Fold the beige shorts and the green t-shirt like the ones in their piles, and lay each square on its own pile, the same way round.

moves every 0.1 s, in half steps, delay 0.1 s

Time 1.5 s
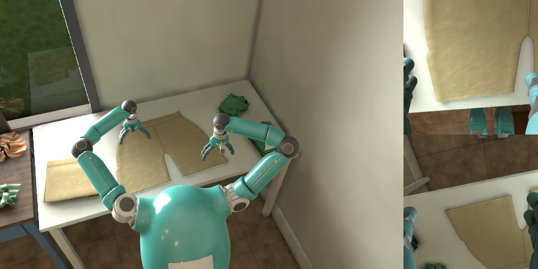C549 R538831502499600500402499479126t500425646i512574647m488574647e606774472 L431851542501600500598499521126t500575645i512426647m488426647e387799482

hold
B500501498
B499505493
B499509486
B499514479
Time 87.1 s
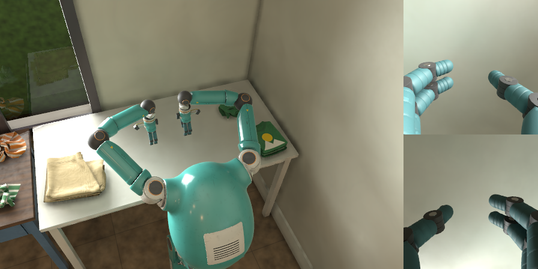C549 R497854563500600500537500407042t500470646i512529646m488529647e571803566 L453853546500600500463500593041t500530646i512471647m488471647e405790488

B506479503
B506480503
B505482503
B504484502
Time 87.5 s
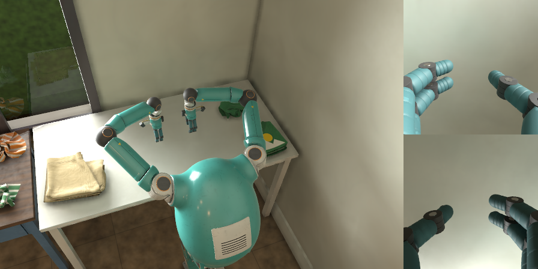C549 R503854568500600500538500408042t500470646i512529646m488529647e577803573 L460853551500600500462500592041t500530646i512471647m488471647e412790493

B504486502
B504488502
B503491502
B502493501
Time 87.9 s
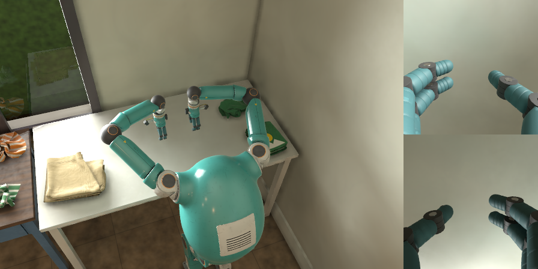C549 R508854572499600500539500408042t500470646i512529646m488529647e582803578 L465853555500600500461500592041t500530646i512471647m488471647e418790496

B501494501
hold
B501498500
hold
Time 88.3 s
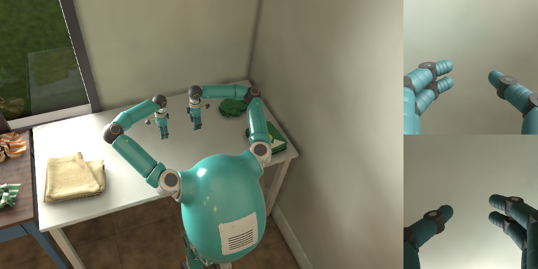C549 R509854573499600500539500408042t500470646i512529646m488529647e583803578 L466853555500600500461500592041t500530646i512471647m488471647e419790497

hold
hold
hold
R507498507
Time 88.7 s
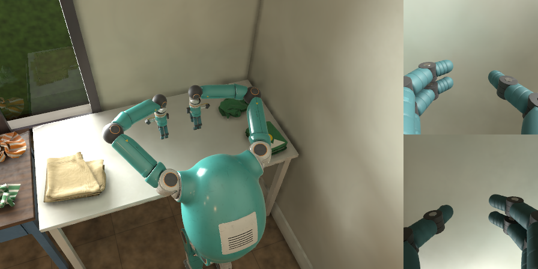C549 R509854573500600500539500408042t500470646i512529646m488529647e584803579 L466853556500600500461500592041t500530646i512471647m488471647e420790497

R513498518502500500500
R519498523
R521498524502500500500
R522498526504500501500
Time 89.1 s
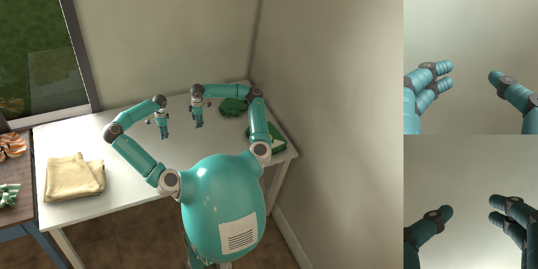C549 R512854577499600501539501408042t500470646i512529646m488529647e586803579 L466853556500600500461500592041t500530646i512471647m488471647e420790497

R524498530504502503500
R527496533504502503500
R531496537
R534498542504500501500
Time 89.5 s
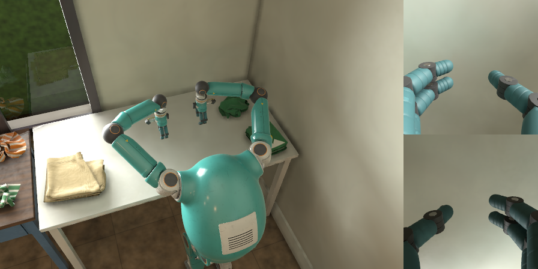C549 R517853584498600503538504408042t500470646i512529646m488529647e592803579 L466853556500600500461500592041t500530646i512471647m488471647e419790497

R537498546506500501500
R542496551506502501500
R548496556506502503500
R553498561508502503500
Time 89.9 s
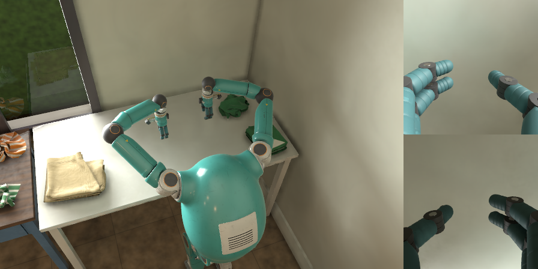C549 R525852594497600507537508408042t500470646i512529646m488529647e600804579 L466853556500600500461500592041t500530646i512471647m488471647e419790497

R557498564508502503500
R558498566508500501500
R560498570508500501500
R561500573508502503500e538500488
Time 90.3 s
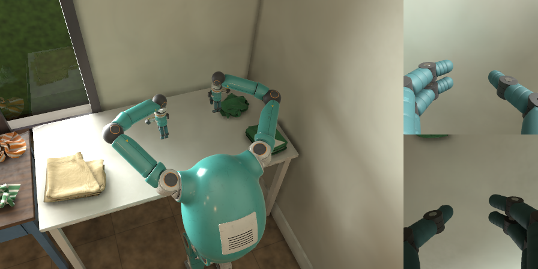C549 R538852609495599513537513408042t500470646i512529646m488529647e609805577 L466853556500600500461500592041t500530646i512471647m488471647e419790497

R563500573508502503500
R566500571510502504500
R568500572510502504500
R564502569510502504500
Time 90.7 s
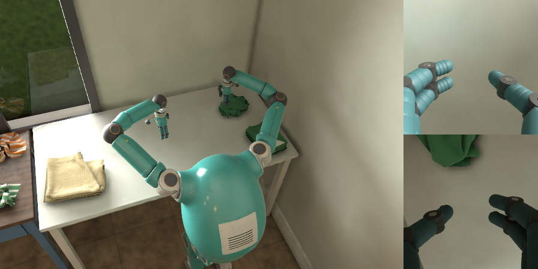C549 R551852624493598518535520408042t500470646i512529646m488529647e617806574 L466853556500600500461500592041t500530646i512471647m488471647e419790497

R562504567508500501500
R561508564508500501500
R559510562510500504500
R556514557510500504500
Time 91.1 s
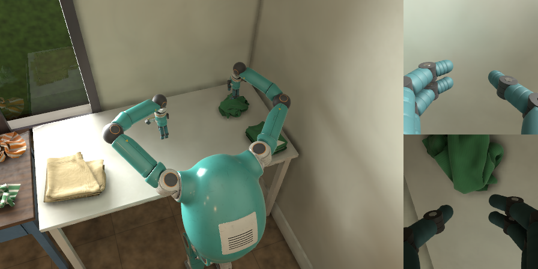C549 R566854641490596525534527410042t500470646i512529646m488529647e623809573 L466853556500600500461500592041t500530646i512471647m488471647e419790497

R552514553508500503500
R547514548508500501500
R541514545508500501500
R538514541
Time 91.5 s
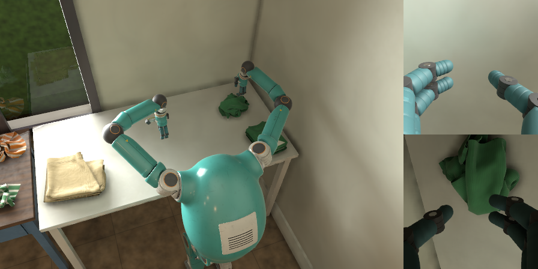C549 R576856651489595529534532411042t500470646i512529646m488529647e625811572 L466853556500600500461500592041t500530646i512471647m488471647e419790497

R535512534504502503500
R532510529506500503500
R530510527506500501500
R524508524
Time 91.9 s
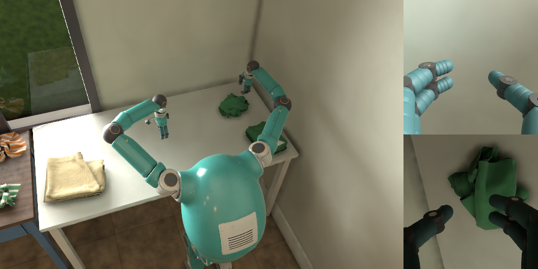C549 R583859658487594533533535412042t500470646i512529646m488529647e625813573 L466853556500600500461500592041t500530646i512471647m488471647e419790497

R521508522502500500500
R517508519504500501500
R516508517
R511504510
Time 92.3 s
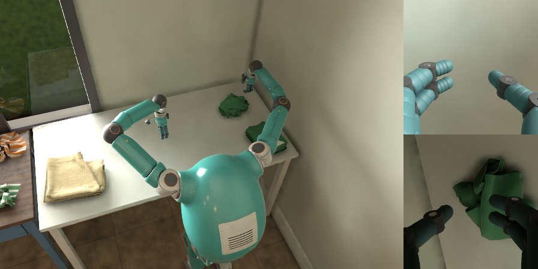C549 R588861663487593535533537413042t500470646i512529646m488529647e624815574 L466853556500600500461500592041t500530646i512471647m488471647e420790497

Re498494500
hold
hold
hold
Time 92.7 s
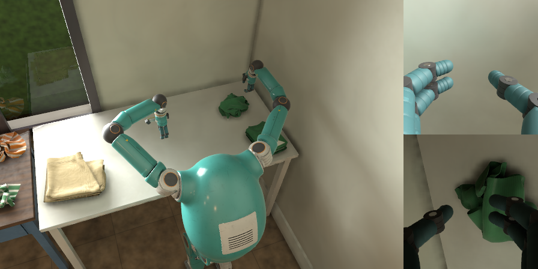C549 R589861664487593535533537413042t500470646i512529646m488529647e623814574 L466853556500600500461500592041t500530646i512471647m488471647e420789497

hold
hold
R500498502
hold
hold
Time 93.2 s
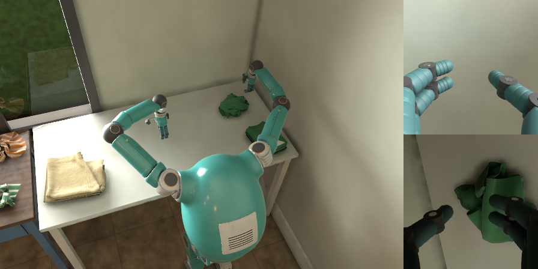C549 R589861664487593535533537413042t500470646i512529646m488529647e623814574 L466853556500600500461500592041t500530646i512471647m488471647e420789497

hold
R503506492
R505514483
R508522475
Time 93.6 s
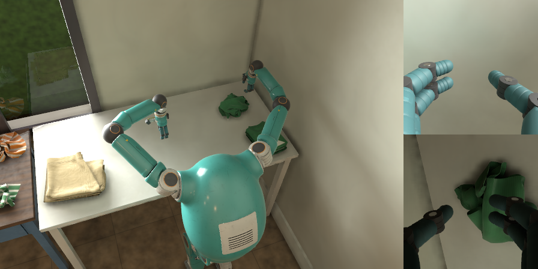C549 R589861663487593535533537413042t500470646i512529646m488529647e624814574 L466853556500600500461500592041t500530646i512471647m488471647e420789497

R509528469500500502500
R508534465
R510542463500500500500
R510552465
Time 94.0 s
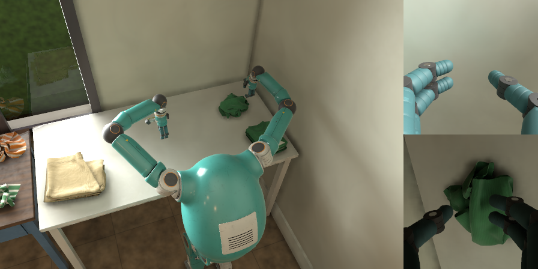C549 R590867657487593535533538413042t500470646i512529646m488529647e632815569 L466853556500600500461500592041t500530646i512471647m488471647e420789497

R509558469
R506562477
R503562484
R501558494
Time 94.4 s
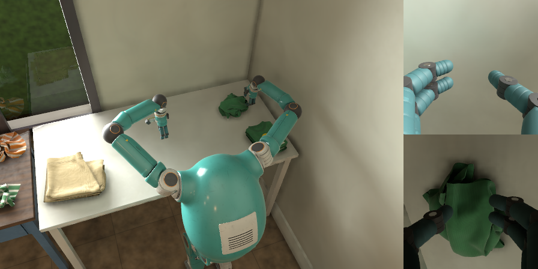C549 R592881650487593535533538413042t500470646i512529646m488529647e638818565 L466853556500600500461500592041t500530646i512471647m488471647e420789497

R500554502
R499546506
R499538508
R499530508e491506507
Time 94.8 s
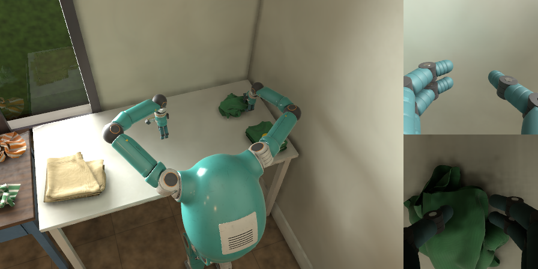C549 R592891650487593535533538413042t500470646i512529646m488529647e638821566 L466853556500600500461500592041t500530646i512471647m488471647e420789497

R499522506
R497510504
hold
hold
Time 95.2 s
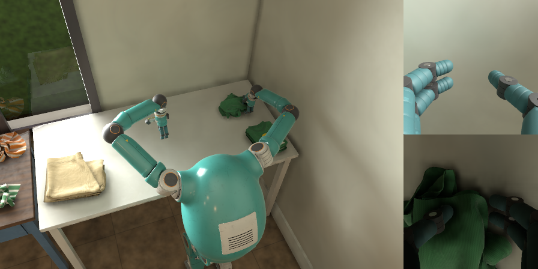C549 R592895651487593535533537413042t500470646i512529646m488529647e636823567 L466853556500600500461500592041t500530646i512471647m488471647e420790497

hold
Rt500504500i500497500m500496500
Rt500505500i500495500m500495500
Rt500505500m500495500
Rt500505500i500495500m500495500
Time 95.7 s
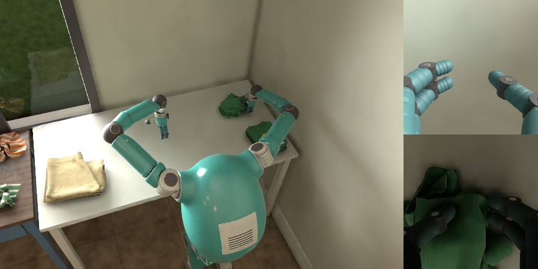C549 R592895651487593535533537413035t500474646i512526646m488526647e636823568 L466853556500600500461500592041t500530646i512471647m488471647e420790497

Rt500505500i500495500m500495500
Rt500505500i500495500m500495500
Rt500505500i500495500m500495500
Rt500505500i500495500m500495500
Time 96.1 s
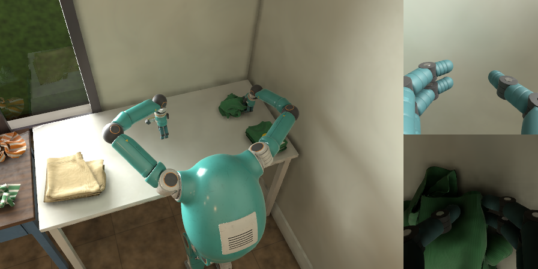C549 R592895651487593535533537413024t500479646i512521646m488520647e636823568 L466853556500600500461500592041t500530646i512471647m488471647e420790497

Rt500505500i500495500m500495500
Rt500505500i500495500m500495500
Rt500505500i500495500m500495500
Rt500505500i500495500m500495500
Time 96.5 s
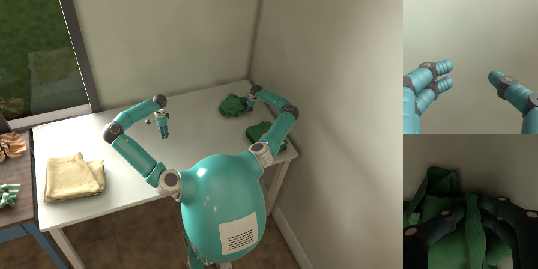C549 R592895651487593535533537413013t500485646i512515647m488515647e636823568 L466853556500600500461500592041t500530646i512471647m488471647e420790497

Rt500505500i500495500m500494500
Rt500506500i500495500m500494500
Rt500506500i500495500m500494500
Rt500507499i500494499m500493499
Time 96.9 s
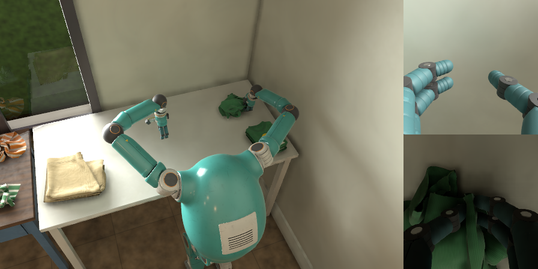C549 R592895651487593535533537413004t500489646i512511647m488510647e636823568 L466853556500600500461500592041t500530646i512471647m488471647e420790497

Rt500503499i500493499m500492499
Ri500493499m500491498
Ri500493499m500496498
Ri500492499
Rt500509496i500494497m500493497
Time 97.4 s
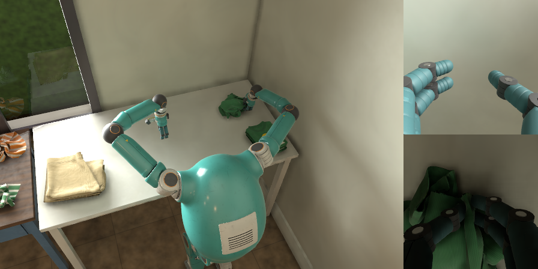C549 R592895651487593535533537413002t500488647i512508648m488507648e636823568 L466853556500600500461500592041t500530646i512471647m488471647e420790497

Rt500520491i500487493m500484493
Rt500529483i500479488m500476488
Rt500531481i500476487m500474486
Ri500477487
hold
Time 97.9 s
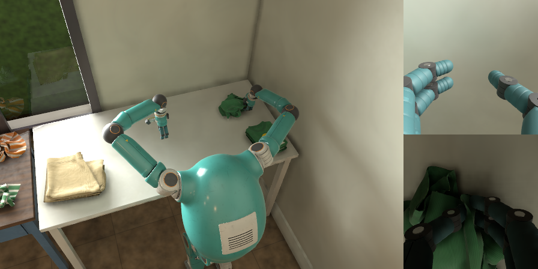C549 R592895651487593535533537413000t500491646i512506647m488506647e636823568 L466853556500600500461500592041t500530646i512471647m488471647e420790497

hold
R500490500
R500480498
R498472498
R498472498
R498470498
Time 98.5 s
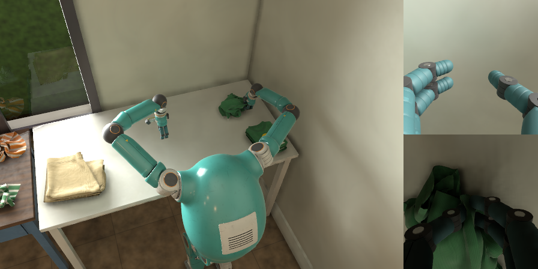C549 R592892651487593535533538413000t500491646i512506647m488506647e636821567 L466853556500600500461500592041t500530646i512471647m488471647e420790497

R496468497
R496466497
R494464497
R495462495
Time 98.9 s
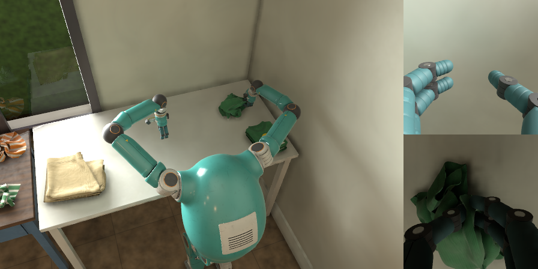C549 R591885650487593535533538413000t500491646i512506647m488506647e637819566 L466853556500600500461500592041t500530646i512471647m488471647e420790497

R493456495
R493454495502500500500
R491452494
R489448492504500503500
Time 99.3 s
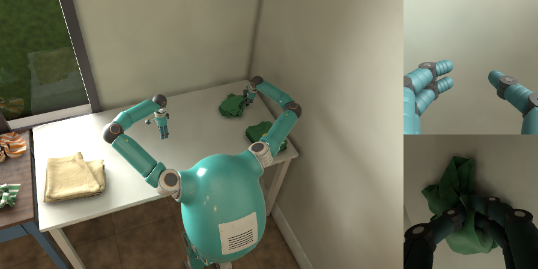C549 R590876649487592536533538414000t500491646i512506647m488506647e638816565 L466853556500600500461500592041t500530646i512471647m488471647e420790497

R485444492504500503500
R481440491504500503500
R476438488506500501500
R472434487506500501500
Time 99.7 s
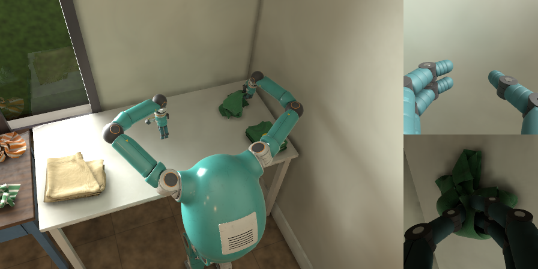C549 R586864648485591538532541415000t500491646i512506647m488506647e638813564 L466853556500600500461500592041t500530646i512471647m488471647e420790497

R468430487506500503500
R466430484506500503500
R462426482506500503500
R460422482508500503500e488476502
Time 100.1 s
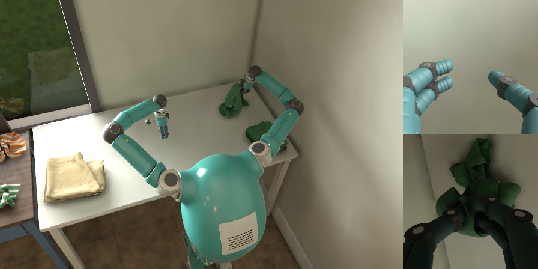C549 R580849645484589542531545417000t500491646i512506647m488506647e638809564 L466853556500600500461500592041t500530646i512471647m488471647e420790497

R460418482508500503500e486472502
R463416480510500504500
R465414478512500504500
R467414477514500504500
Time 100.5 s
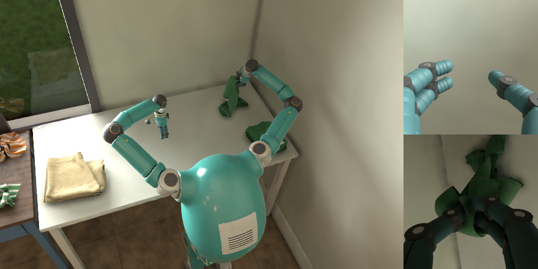C549 R571831641482586548530551420000t500491646i512506647m488506647e635804564 L466853556500600500461500592041t500530646i512471647m488471647e420790497

R466410474515500506500
R466408472515500506500
R472416473514500504500
R482448483510500504500
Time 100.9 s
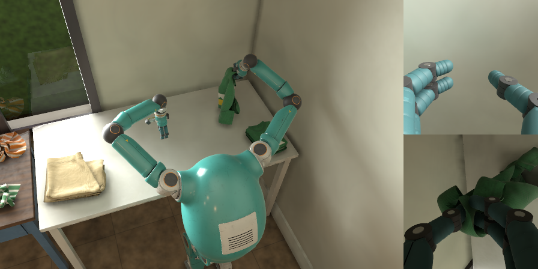C549 R564812636479579557528561425000t500491646i512506647m488506647e632799564 L466853556500600500461500592041t500530646i512471647m488471647e420790497

R493482495
hold
hold
hold
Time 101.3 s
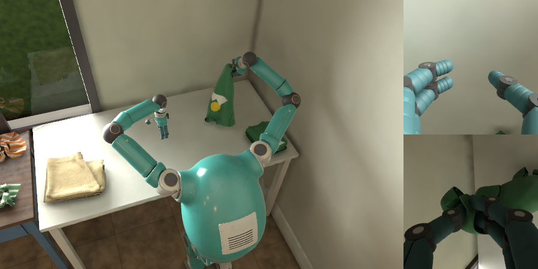C549 R562805633477577560527564428000t500491646i512506647m488506647e631797564 L466853556500600500461500592041t500530646i512471647m488471647e420790497

hold
hold
R500502500
hold
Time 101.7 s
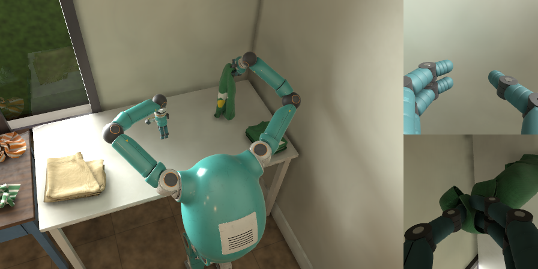C549 R562805633477577560527564428000t500491646i512506647m488506647e631797564 L466853556500600500461500592041t500530646i512471647m488471647e420790497

hold
hold
R488462486506500503500
R474426474512500504500e484474497
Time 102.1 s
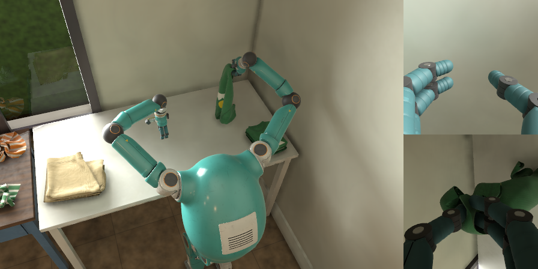C549 R562805633477577560527564428000t500491646i512506647m488506647e630796564 L466853556500600500461500592041t500530646i512471647m488471647e420790497

R465412466515500504500e476462496
R463416468515500504500e474468500
R464420470515500506500e471472502
R464424472515500506500
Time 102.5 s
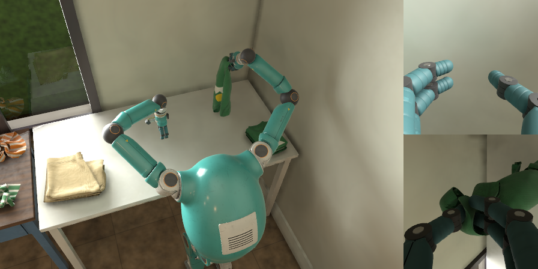C549 R555788627475570567524572435000t500491646i512506647m488506647e626791564 L466853556500600500461500592041t500530646i512471647m488471647e420790497

R462430472513500506500
R460430471514500504500
R460436471515500504500
R460440473515500506500
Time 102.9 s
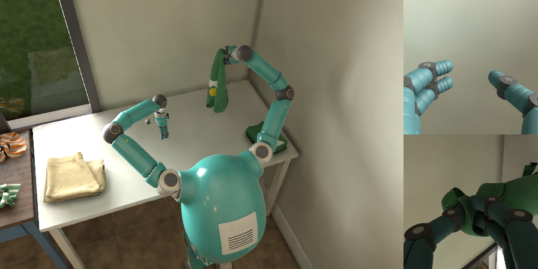C549 R547772621472561574521579443000t500491646i512506647m488506647e619785564 L466853556500600500461500592041t500530646i512471647m488471647e420790497

R461446476513500506500
R461448476512500504500
R463452476512500504500
R465456478512500504500
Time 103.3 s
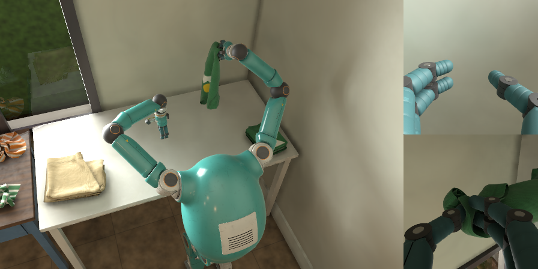C549 R537758615470551580518586452000t500491646i512506647m488505647e610778563 L466853556500600500461500592041t500530646i512471647m488471647e420790497

R467460480512500504500
R467464480510500504500
R469466481510500504500
R472468483508500503500
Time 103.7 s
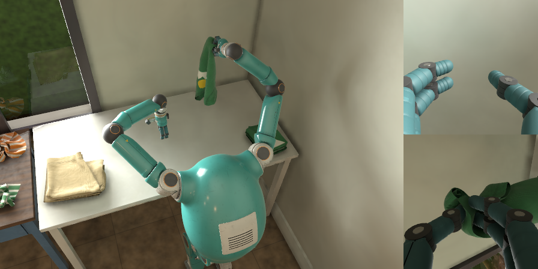C549 R531751611469545584516589458000t500491646i512505647m488505647e605774562 L466853556500600500461500592041t500530646i512471647m488471647e419790497

R474472484508500503500
R476474486508500503500
R478478488506500503500
R480478489506500503500
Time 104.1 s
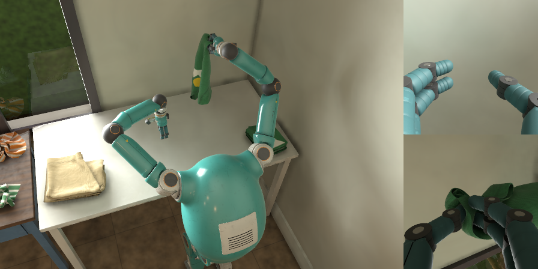C549 R525744608468540586514592463000t500491646i512505647m488505647e599771561 L466853556500600500461500592041t500530646i512471647m488471647e419790497

R480480489506500503500
R482482489506500501500e487486490
R482482489506500501500
R483484489
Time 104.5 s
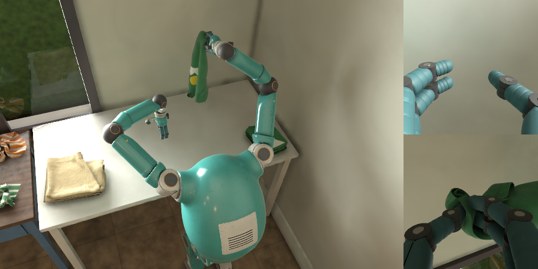C549 R521740605467536587513593466000t500491646i512505647m488505647e596769559 L466853556500600500461500592041t500530646i512471647m488471647e420790497

R491492494502500502500
hold
hold
hold
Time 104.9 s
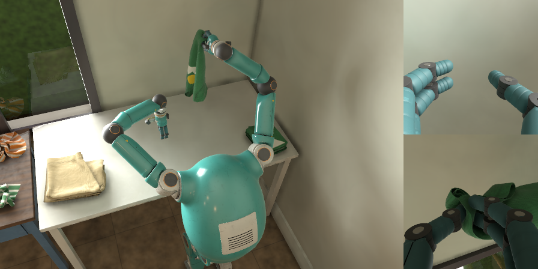C549 R518738604467534588512594468000t500491646i512505647m488505647e594767558 L466853556500600500461500592041t500530646i512471647m488471647e420790497

hold
hold
hold
hold
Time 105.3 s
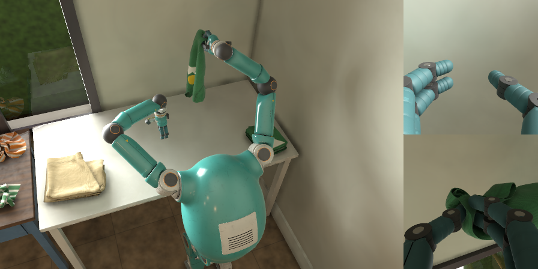C549 R518738604467534588511594468000t500491646i512505647m488505647e594767558 L466853556500600500461500592041t500530646i512471647m488471647e420790497

hold
hold
hold
hold
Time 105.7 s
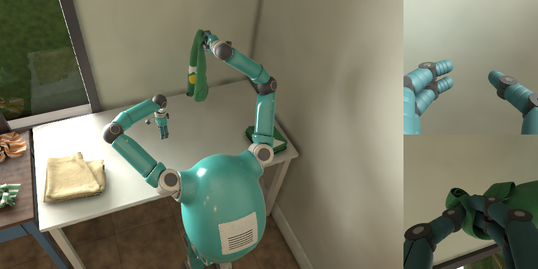C549 R518738604467534588512594468000t500491646i512505647m488505647e594767558 L466853556500600500461500592041t500530646i512471647m488471647e420790497

hold
hold
hold
hold
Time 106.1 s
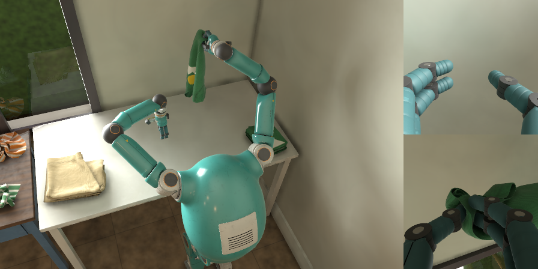C549 R518738604467534588512594468000t500491646i512505647m488505647e594767558 L466853556500600500461500592041t500530646i512471647m488471647e420790497

hold
hold
hold
hold
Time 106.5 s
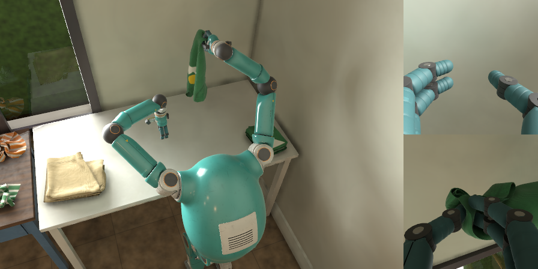C549 R518738604467534588512594468000t500491646i512505647m488505647e594767558 L466853556500600500461500592041t500530646i512471647m488471647e420790497

hold
hold
hold
hold
hold
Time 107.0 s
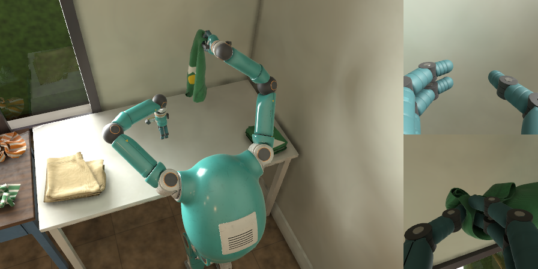C549 R518738604467534588512594468000t500491646i512505647m488505647e594767558 L466853556500600500461500592041t500530646i512471647m488471647e420790497

hold
hold
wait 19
R501504496498502502500
R503510492493504503500
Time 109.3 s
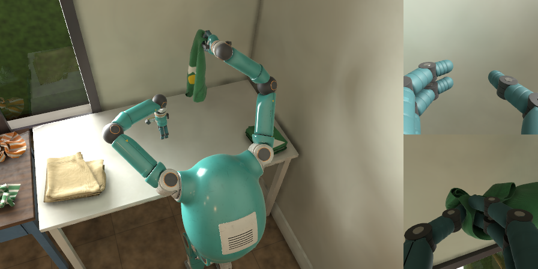C549 R518738604467534588512594468000t500491646i512505647m488505647e594767558 L466853556500600500461500592041t500530646i512471647m488471647e420790497

R504514488493504505500
R506514489493504505500
R506516489491506507500
R506518487489506506500
